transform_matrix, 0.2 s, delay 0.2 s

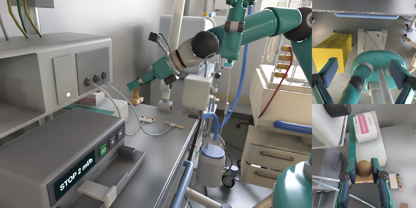R 676 -9 157, 81 11 -57, 2 -99 -15, 28. L 411 154 302, 0 0 -100, 0 -100 0, 96. Camera 396 582 364, 31 -87 -38, -93 -35 5
right matrix: 0.582 0.020 0.813 0.676 -0.115 -0.988 0.106 -0.009 0.805 -0.155 -0.573 0.157; gripper: 0.028
left matrix: 1.000 0.001 -0.001 0.411 0.001 -1.000 0.000 0.154 -0.001 0.000 -1.000 0.302; gripper: 0.096

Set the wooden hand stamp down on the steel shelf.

right matrix: 0.590 0.080 0.804 0.592 -0.001 -0.995 0.100 0.028 0.808 -0.059 -0.587 0.130; gripper: 0.000
left matrix: 1.000 0.001 0.002 0.411 0.001 -1.000 0.000 0.154 0.002 0.000 -1.000 0.303
